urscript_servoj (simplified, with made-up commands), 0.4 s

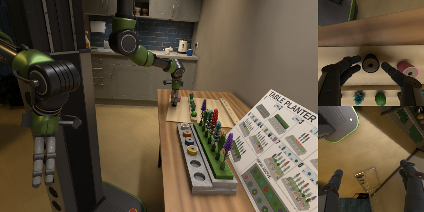R joints -2 -41 117 1 -107 34, 137 -267 119, 7 -35 -93, 89 -40 22, 126, tips 0 -75 146, 12 74 147, -12 74 147. L joints 63 -12 86 -35 -48 -122, 193 541 45, 0 0 -100, -23 97 0, 46, tips 0 33 145, 12 -31 146, -12 -31 146. Torso joints 828. Base. Camera 542 -451 453, -38 83 -40, 89 44 6
right: servoj([-0.0377, -0.7188, 2.0417, 0.0108, -1.8666, 0.6004])
right: rq_move(0)
right: set_thumb([0.000, -0.075, 0.146])
right: set_index([0.012, 0.074, 0.147])
right: set_middle([-0.012, 0.074, 0.147])
left: servoj([1.0953, -0.2015, 1.5035, -0.6047, -0.8298, -2.1227])
left: rq_move(161)
left: set_thumb([0.000, 0.033, 0.145])
left: set_index([0.012, -0.031, 0.146])
left: set_middle([-0.012, -0.031, 0.146])
set_torso([0.828])
set_base([0.000, 0.000, 0.0000])

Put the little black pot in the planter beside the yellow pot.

left: rq_move(185)
left: set_thumb([0.000, 0.026, 0.145])
left: set_index([0.012, -0.024, 0.146])
left: set_middle([-0.012, -0.025, 0.146])
set_base([0.000, 0.000, -0.0001])
